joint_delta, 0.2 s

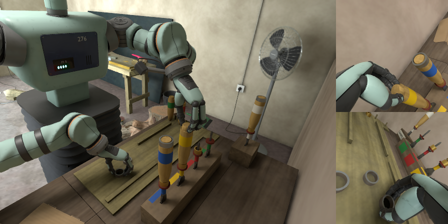R joints 35 39 -56 121 46 -80 57, 383 -55 12, 1 -1 -100, 76 65 0, 25, tips 13 20 104, 20 57 105, 5 58 105. L joints 79 29 -48 90 78 -108 89, 579 13 251, 3 -1 -100, -99 17 -3, 16, tips 13 -24 104, 21 -53 106, 5 -52 105. Torso joints 252. Base. Camera 775 -315 491, -54 69 -48, 77 64 5

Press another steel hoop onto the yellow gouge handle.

R501500500497502502498485t501511498i499494498m500495498 L487496495497481517491485t502477491i497515495m500509496
